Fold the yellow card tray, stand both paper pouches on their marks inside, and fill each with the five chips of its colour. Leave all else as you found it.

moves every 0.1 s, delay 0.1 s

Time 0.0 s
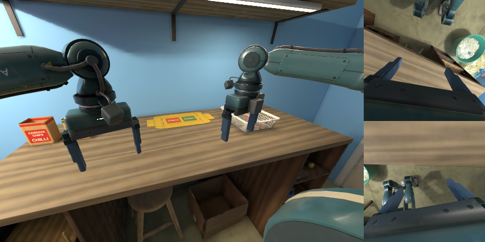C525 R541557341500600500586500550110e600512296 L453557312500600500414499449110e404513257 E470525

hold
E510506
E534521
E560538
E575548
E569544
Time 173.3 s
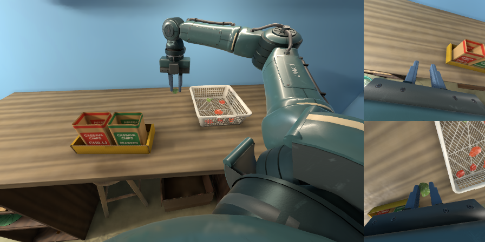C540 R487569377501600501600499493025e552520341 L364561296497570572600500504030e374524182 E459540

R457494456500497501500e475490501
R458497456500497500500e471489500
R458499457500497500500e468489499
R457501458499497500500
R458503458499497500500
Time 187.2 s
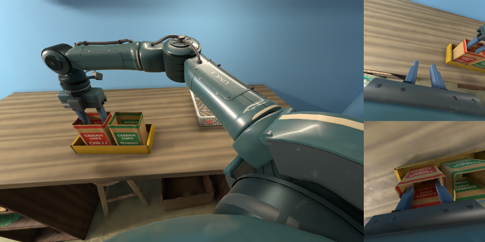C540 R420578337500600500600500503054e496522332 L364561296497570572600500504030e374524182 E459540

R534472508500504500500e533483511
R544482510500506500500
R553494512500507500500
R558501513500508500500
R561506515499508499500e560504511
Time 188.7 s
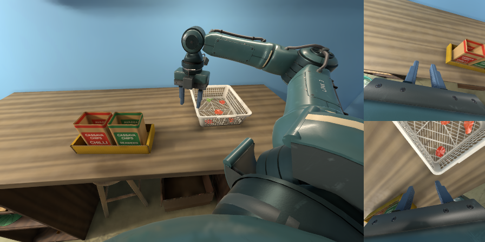C540 R507573358500600500593500463054e577531332 L364561296497569572600500504030e374524182 E459540

R560509515500508499500
R560510515500508500500
R559512514500509500500
R557516514500508499500e519520475
R551518513500507499500e514518480
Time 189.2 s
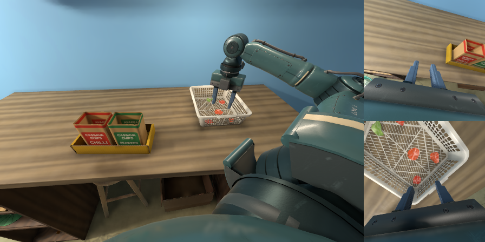C540 R540578366500600500586501449054e595542317 L364561296497569572600500504030e374524182 E459540

R532512508500505500500
R513505503
R502500502
hold
hold
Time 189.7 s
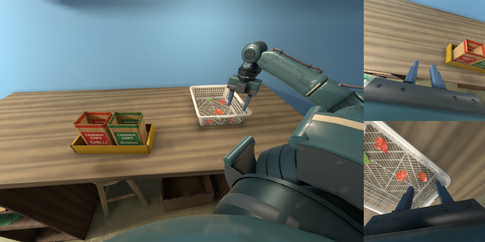C540 R555583370500600500582500442054e599547311 L364561296497570572600500504030e374524182 E459540

hold
R499515505500500499497
R499529509
R500532507499500499500
R500527502500500500497
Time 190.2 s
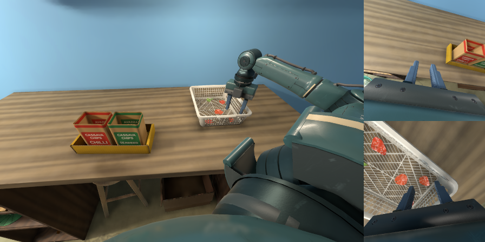C540 R555591372501600500582499443051e599546312 L364561296497570572600500504030e374524182 E459540

R499522500
R500518500500500500497
R500513500
R500510500500501500497
R500505500
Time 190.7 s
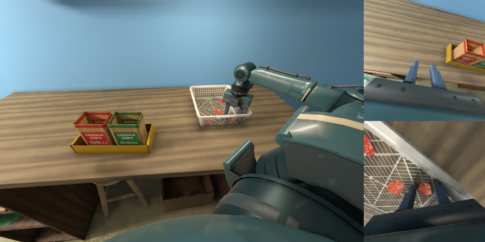C540 R555602372502600499582498443042e599546312 L364561296497570572600500504030e374524182 E459540

R500502500500500500500
hold
hold
R500502500500500500497
R500501500
R500501500500500500497
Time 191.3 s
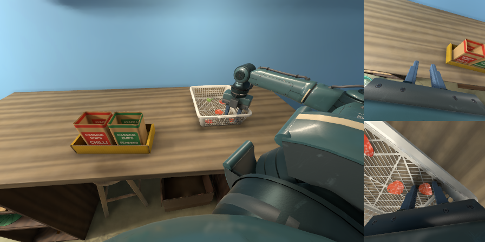C540 R555602372502600500582499442039e599546312 L364561296497569572600500504030e374524182 E459540

hold
R500501500499500500497
hold
R501501500500500500497
hold
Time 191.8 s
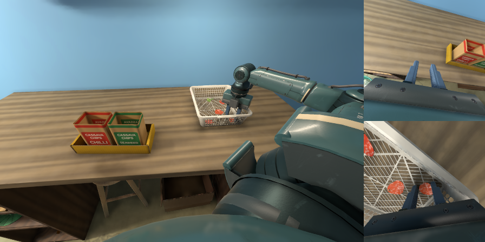C540 R555602372502600499582498442031e599546312 L364561296497570572600500504030e374524182 E459540

R501501500500500500497
hold
R500501500
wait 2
R500479500500498500500e500504499
R498457499500497501500
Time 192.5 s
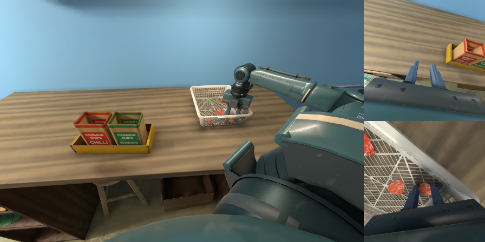C540 R555601372502600499582498443029e599546312 L364561296497570572600500504030e374524182 E459540

R489450497501495501500
R479456494500494500500
R468463491500493500500
R458470489500493500500
R449479487500493500500
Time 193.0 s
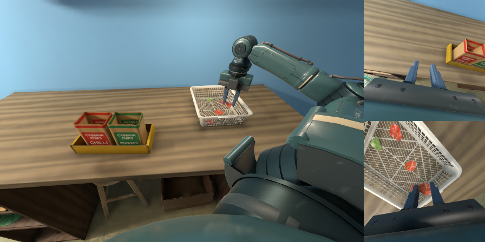C540 R544578369500600501587500452029e596544316 L364561296497570572600500504030e374524182 E459540

R443486485499492500500
R441490484500492500500
R440493484500493500500
R440494484500493500500e463475524
R440494485500493500500e459474522
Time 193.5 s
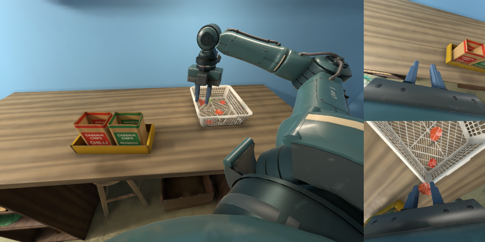C540 R512571361501600501593500464029e581533330 L364561296497570572600500504030e374524182 E459540

R440493485500493501500e454476520
R439494485500492501500e451478517
R439493485500492501500
R439493485500493500500
R440494485500493500500
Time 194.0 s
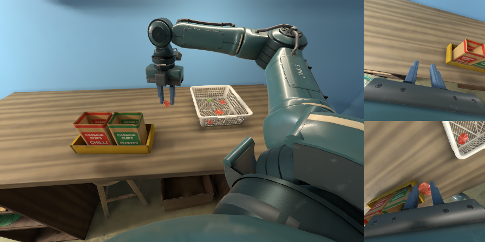C540 R482568353501600501597500477029e556520340 L364561296497570572600500505030e374524182 E459540

R439495485500492501500
R439496485500492501500e442490498
R439497485500493500500e441492493
R439499485500493500500e441498489
R439501485501493501500e441501484
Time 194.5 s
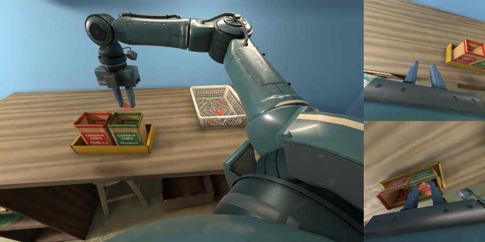C540 R445566344501600500600499492029e523515340 L364561296497570572600500505030e374524182 E459540

R441502486501493501500e442504480
R446503487500493501500e447505477
R465502492500495501500
R486501498
hold
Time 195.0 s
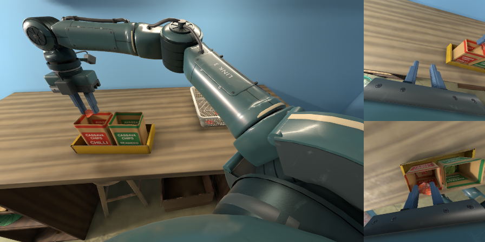C540 R420567337500600500600500503029e495517330 L364561296497570572600500504030e374524182 E459540

hold
hold
hold
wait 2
R500519501500501500500
R501539501
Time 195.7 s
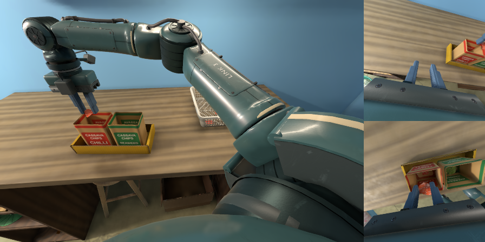C540 R419567337500600500600500503029e495517330 L364561296497570572600500504030e374524182 E459540

R501546501500501500500
R500541500
R500534500e499514503
R500528501e497509501
R500516500e498507501
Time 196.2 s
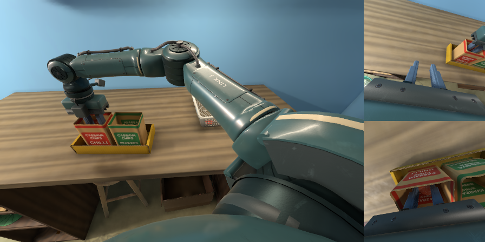C540 R420588337500600500600500502029e495526333 L364561296497570572600500504030e374524182 E459540

Re499504501
hold
hold
R500500500500500500525
R500499500
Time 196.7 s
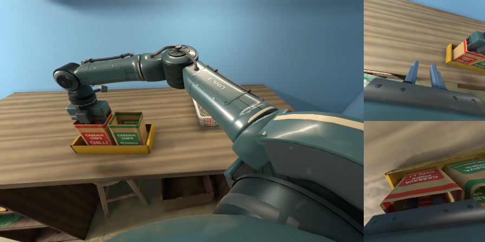C540 R420592337500600500600500502029e495528333 L364561296497570572600500504030e374524182 E459540

hold
hold
hold
hold
R500498500
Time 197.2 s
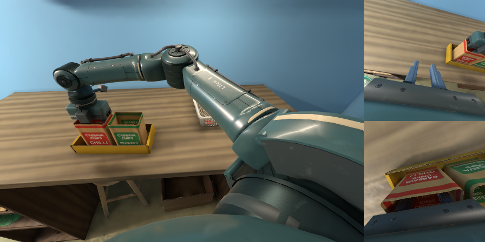C540 R420592337500600500600500502054e495528333 L364561296497570572600500504030e374524182 E459540

R500489500
R500479500
R501467500
R504460501
R511458505500502500500e509476499
